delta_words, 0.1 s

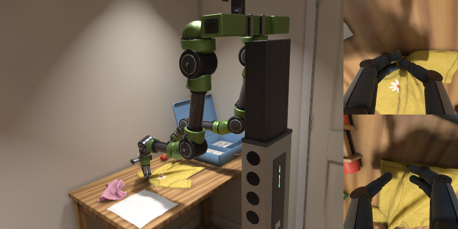R 0 730 1834, 0 100 0, 92 0 -38, 33, tips 0 -26 145, 12 25 147, -12 25 147. L -187 755 1600, 0 100 0, -36 0 93, 0, tips 0 5 140, 12 -7 143, -12 -8 144. Base. Camera 782, -1 24 97, 100 5 0

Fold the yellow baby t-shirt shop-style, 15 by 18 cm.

R left 7 up 1 away 6 tipaway 0t500500500i500500500m500500500 L right 0t500479487i500519490m500520490
